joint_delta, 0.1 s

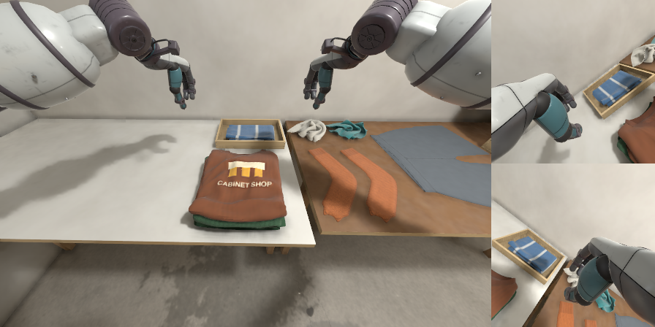R joints 126 55 -77 106 64 -72 46, 819 -231 288, 14 2 -99, 98 12 14, 40, tips 21 28 153, 30 88 155, 6 88 155. L joints 123 52 -74 105 64 -72 45, 827 205 285, 14 -2 -99, -98 16 -14, 41, tips 21 -27 153, 29 -88 155, 6 -89 155. Torso joints 351. Base. Head 0 42. Camera 244 0 508, 74 0 -67, 0 -100 0

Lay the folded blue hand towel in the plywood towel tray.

R500501500502500499501508t500494500i500506500m500506500 L500501501503500498501508t500506500i500494500m500494499 B500500500 E501500
